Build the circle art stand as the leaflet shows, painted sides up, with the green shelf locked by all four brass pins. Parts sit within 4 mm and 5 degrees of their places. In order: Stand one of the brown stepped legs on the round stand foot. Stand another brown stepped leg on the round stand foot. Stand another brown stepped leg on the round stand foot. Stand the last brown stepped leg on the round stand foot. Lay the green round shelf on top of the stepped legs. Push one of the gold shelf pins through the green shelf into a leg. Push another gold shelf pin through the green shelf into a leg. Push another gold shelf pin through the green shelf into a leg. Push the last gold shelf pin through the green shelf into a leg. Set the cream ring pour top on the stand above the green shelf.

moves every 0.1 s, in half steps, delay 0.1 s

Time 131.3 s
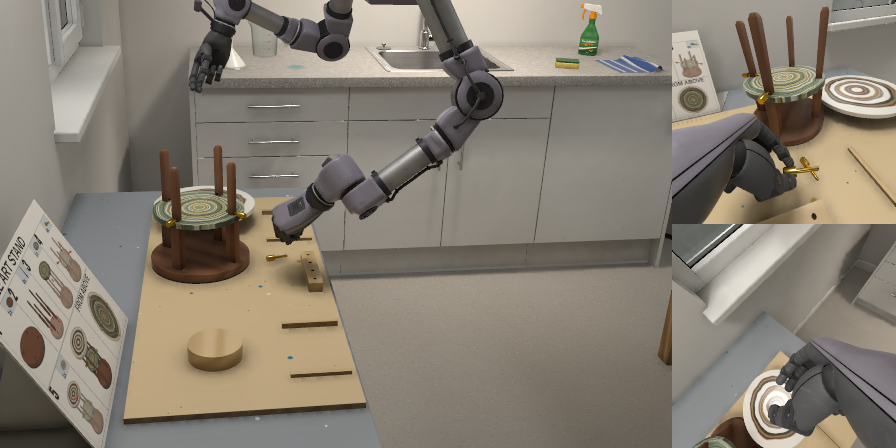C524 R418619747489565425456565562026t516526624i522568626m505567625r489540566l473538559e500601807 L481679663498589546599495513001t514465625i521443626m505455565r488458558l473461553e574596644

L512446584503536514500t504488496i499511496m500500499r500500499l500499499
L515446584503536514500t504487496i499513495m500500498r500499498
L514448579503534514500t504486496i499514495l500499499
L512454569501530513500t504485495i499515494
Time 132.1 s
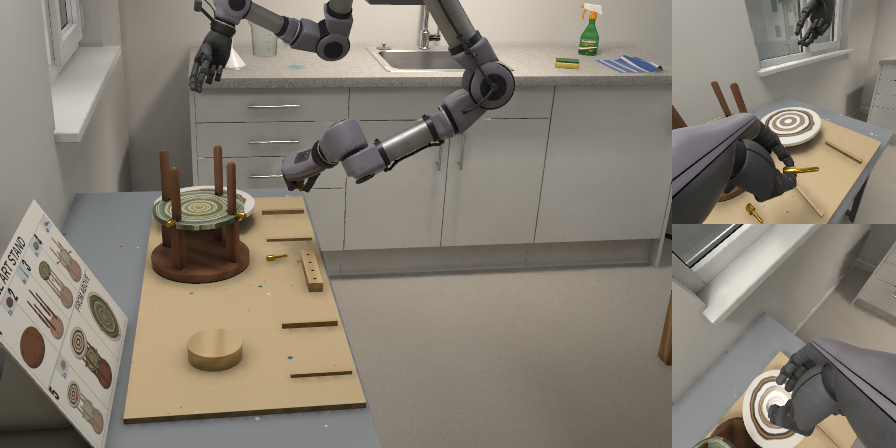C524 R418619747489565425456565563026t516526624i522568626m505567625r489540566l473538559e500601807 L485663687501589546597510477001t515465625i521443626m505455563r488457556l472460551e581594657

L500500500501502499500t503492498i499507497r500500501
Lm500500502l500500501
Lr500501502
Lm500500502l500501502 B500500499
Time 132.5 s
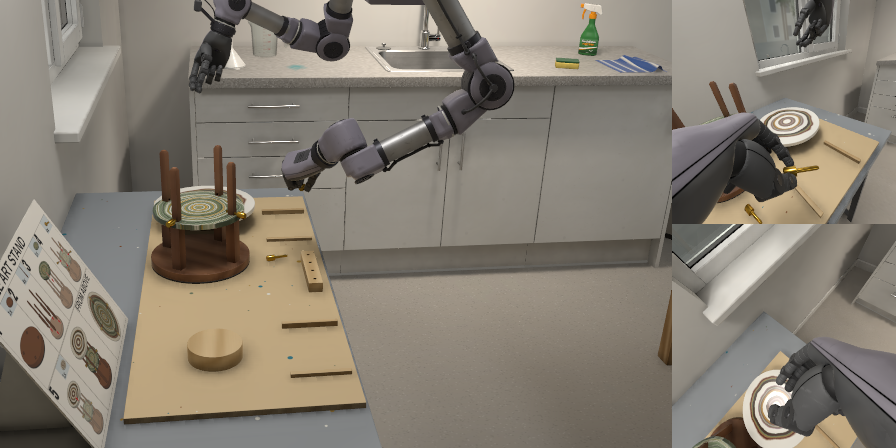C524 R418619747489565425456565562026t516526624i522568626m505567625r489540566l473538559e500601807 L486663687502588547597510476001t515465625i521442626m505455564r488457557l472460551e580594657

B503494493
B509482481
B516468466
B521457453
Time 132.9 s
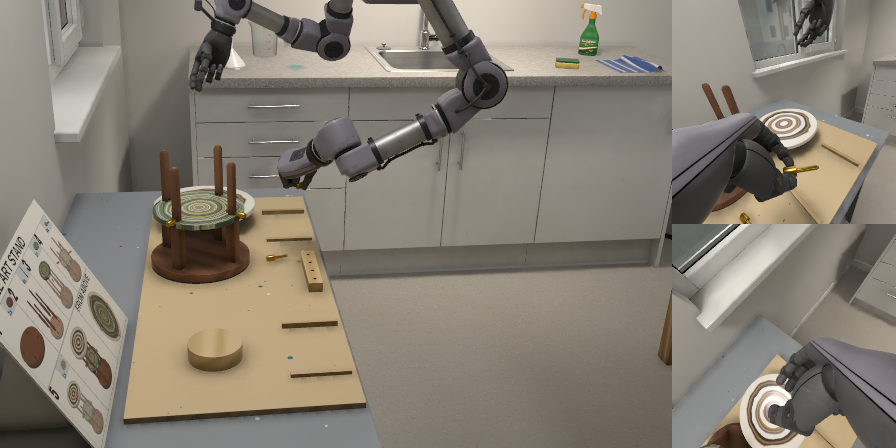C524 R417620755487565425459565564026t516526624i522568626m505567625r489540566l473538559e500601810 L482663692504588547596510473001t515465625i521442626m505455565r488458558l473461553e577594658

B524449444
B526443439
B527442439
B525447443
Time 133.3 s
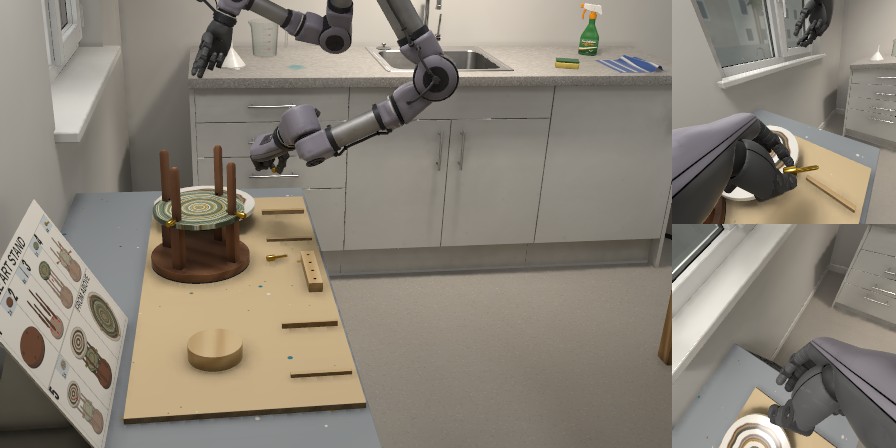C524 R412619794475565429469565570026t516526624i522568626m505567625r489540566l473538559e503601832 L466663722511588546590510458001t515465625i521442626m505455565r488458558l473461553e555594671

B522453449
B518462458
B512475472
B506488486
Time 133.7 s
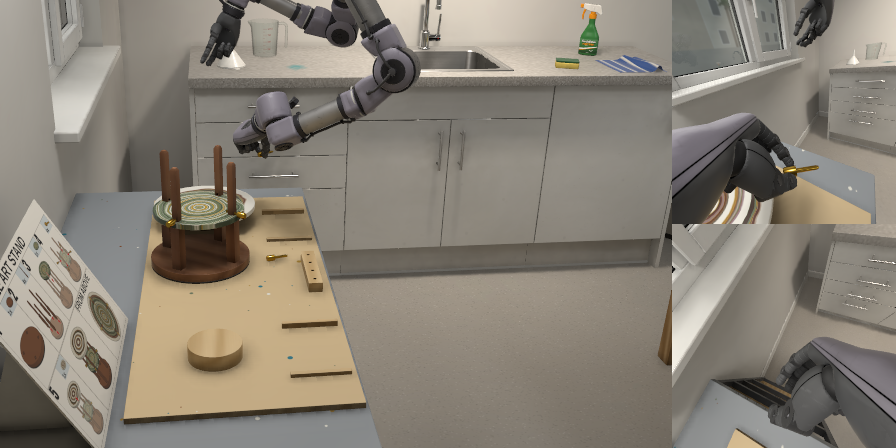C524 R412619827465565433479565573026t516526624i522568626m505567625r489540566l473538559e508601854 L456663748518588543584510446001t515465625i521442626m505455565r488458558l473461553e536594686

hold
hold
hold
hold
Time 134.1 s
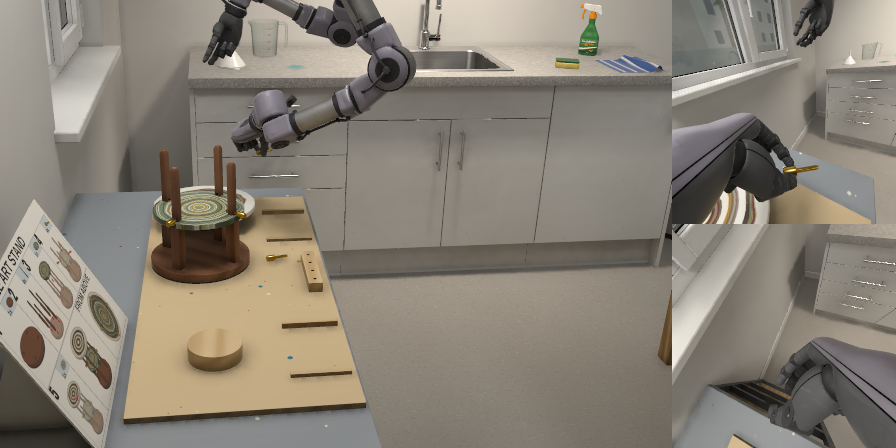C524 R413619829464565433480565574026t516526624i522568626m505567625r489540566l473538559e510601857 L455663750518588543583510445001t515465625i521442626m505455565r488458558l473461553e534594689

hold
hold
L484498499494508500500
L469498494489518497500
L451496487483526497500t503491497m500500501r500500501
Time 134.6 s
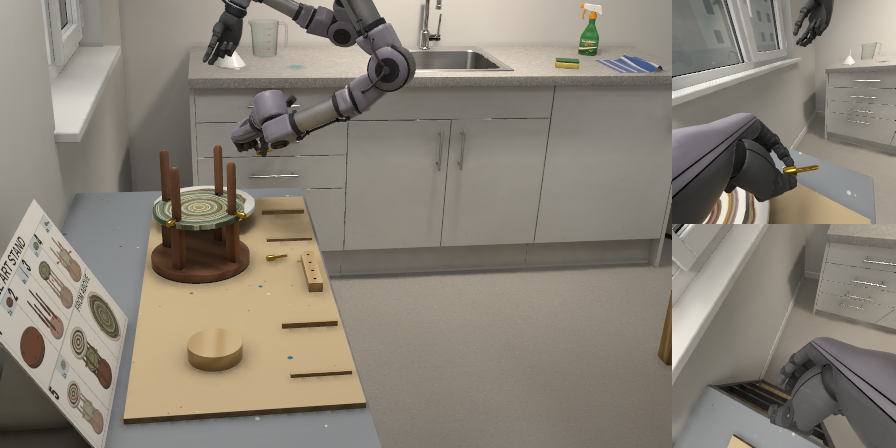C524 R413619830464565433480565574026t516526624i522568626m505567625r489540566l473538559e510601857 L454663750520589540581508442001t515465625i521442626m505455565r488458558l473461553e529596687

L445498481477530497500
L441498477476530496500t503489497i499510497m500500499r500500499
L438498471475530494500t503488497i499511497l500499499
L432498463476530493500t503487496i499513495m500500498r500499498
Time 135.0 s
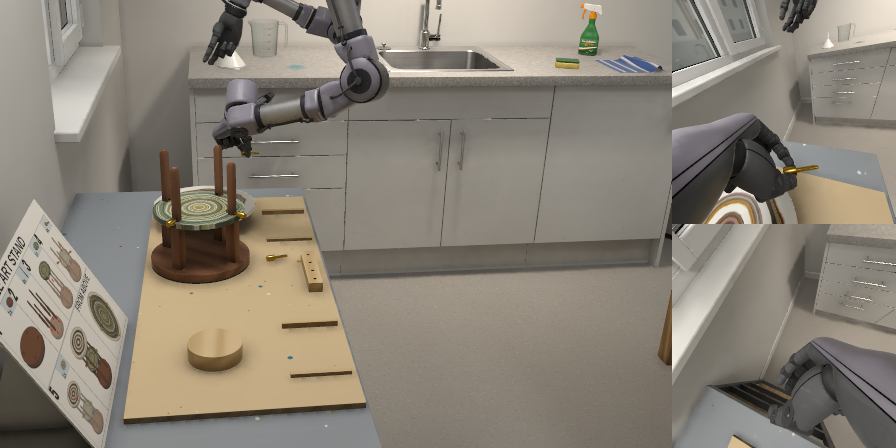C524 R413619830464565433480565574026t516526624i522568626m505567625r489540566l473538559e510601857 L444663746528593524569498428001t515465625i521442626m505455566r488458558l473461553e517601685

L430498454477532491500t503486496i499514495l500499498
L427504446479532490500t503485495i499515494m500500499
L427508437479532490500r500500499
L427512429482534487500m500500499
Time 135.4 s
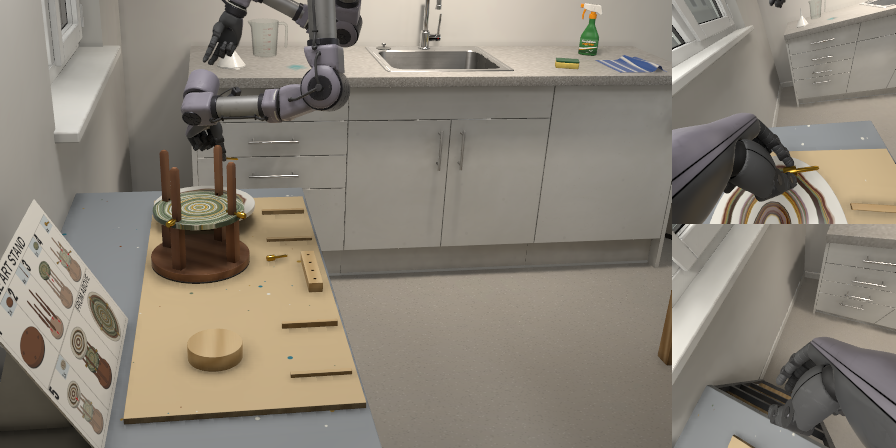C524 R413619830464565433480565574026t516526624i522568626m505567625r489540566l473538559e510601857 L430663736536593501551482416001t515465625i521443626m505455564r488457556l472460551e495605683

L427512423485534487500
L425512416486534486500
L428512413487534487500
L433510415487532487500
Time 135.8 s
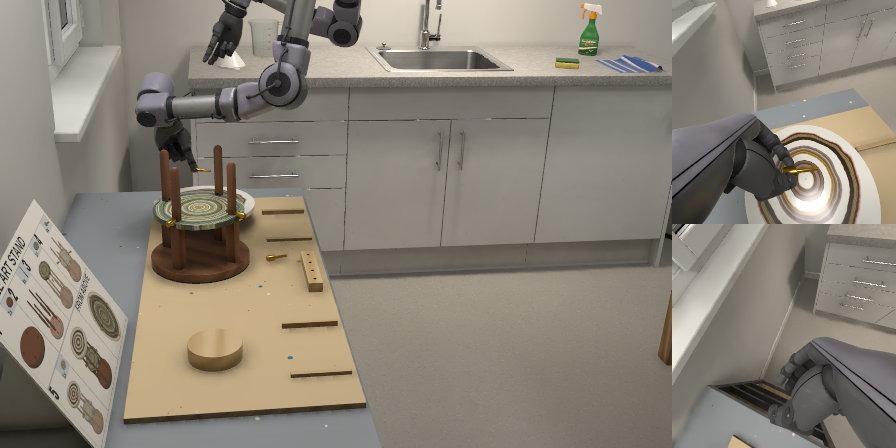C524 R413619830464565433480565574026t516526624i522568626m505567625r489540566l473538559e510601857 L413666717543588479524467409000t515464625i521443626m505455563r488457556l472460551e467603682

L434508411487532487500
L435504409489532489500
L441504406490532490500
L451500411492532491500
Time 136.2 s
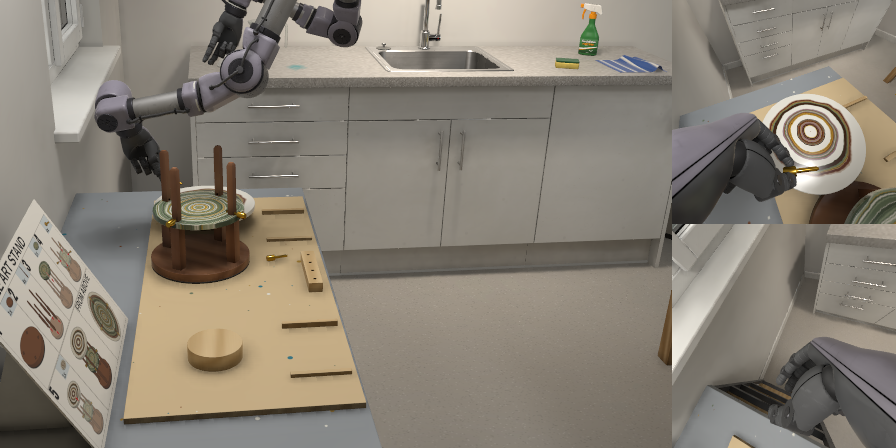C524 R413619830464565433480565574026t516526624i522568626m505567625r489540566l473538559e510601857 L399667698544582463499459409000t515464625i521443626m505455563r488457556l472460551e447594683

L465498419492528491500
L488498439493520496500
L506498458496510499500
L511500480497504500500t504487496i499513495
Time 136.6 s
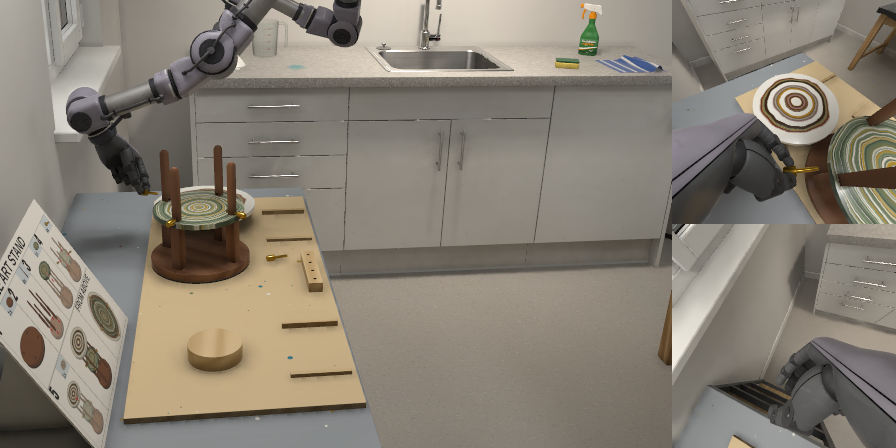C524 R412619830464565433480565574026t516526624i522568626m505567625r489540566l473538559e510601857 L394667682540578452482455412000t515464625i521443626m505455563r488457556l472460551e439589682

L504500493t504491498i499509497
Lt503493498i499508497m500500501r500500501l500500501
Lm500500502r500501502
Ll500501502
